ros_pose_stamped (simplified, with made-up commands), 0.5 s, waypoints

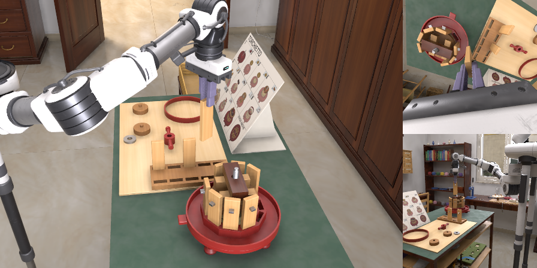R 751 22 336, 0 1 -100, -66 75 0, 11. Base. Camera 679 -900 858, 5 83 -56, 100 -5 2
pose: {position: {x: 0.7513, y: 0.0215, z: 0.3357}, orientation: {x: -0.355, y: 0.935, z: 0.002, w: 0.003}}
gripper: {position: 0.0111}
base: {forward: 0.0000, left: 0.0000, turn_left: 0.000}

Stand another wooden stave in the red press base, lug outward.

pose: {position: {x: 0.7472, y: -0.0467, z: 0.2697}, orientation: {x: -0.499, y: 0.867, z: -0.001, w: 0.001}}
gripper: {position: 0.0000}
